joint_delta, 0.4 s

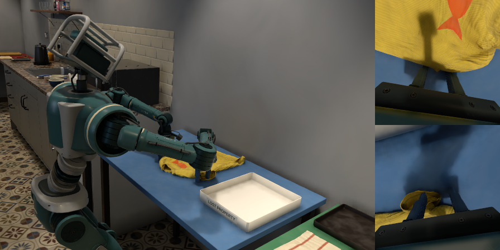R joints 71 38 -83 89 75 -85 -40, 499 -186 815, 1 1 -100, -100 -1 -1, 49. L joints 84 27 -102 90 -95 76 -11, 476 99 812, 0 1 -100, -97 -26 0, 39. Torso joints 354. Base. Camera -413 -1198 1507, 59 74 -31, 79 -61 5

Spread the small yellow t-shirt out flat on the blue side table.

R498495499490502500495492 L497498500493504500494494
